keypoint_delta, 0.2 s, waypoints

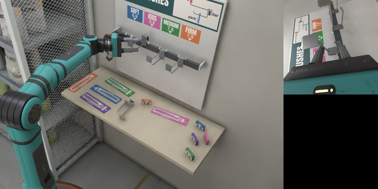R 0 734 1231, 100 0 8, 0 100 0, 45. Camera 1111, 2 65 76, 100 -4 0

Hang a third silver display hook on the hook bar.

R503515501499509501500490501
